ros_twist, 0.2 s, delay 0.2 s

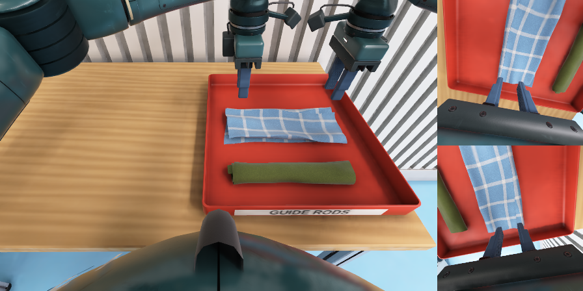R 514 -257 99, 1 1 -100, 100 1 1, 30. L 519 -53 101, 0 -1 -100, -100 -1 0, 30. Base. Head 0 49. Camera 108 0 370, 66 0 -75, 0 -100 0

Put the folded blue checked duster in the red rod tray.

right_twist: {linear: {x: -0.051, y: 0.001, z: 0.077}, angular: {x: 0.00, y: 0.00, z: 0.00}}
right_gripper: {position: 0.030}
left_twist: {linear: {x: -0.053, y: 0.000, z: 0.077}, angular: {x: 0.00, y: 0.00, z: 0.00}}
left_gripper: {position: 0.030}
cmd_vel: {linear: {x: 0.000, y: 0.000}, angular: {z: 0.00}}
head: {pan: 0.00, tilt: 0.00}
